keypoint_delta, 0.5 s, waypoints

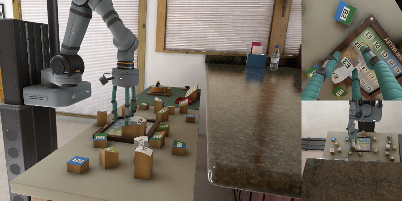R -92 281 857, 0 100 0, -97 0 23, 60. Base. Camera 361, 1 23 97, 100 -4 0

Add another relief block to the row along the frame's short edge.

R498455470495499470508499528 B500500500
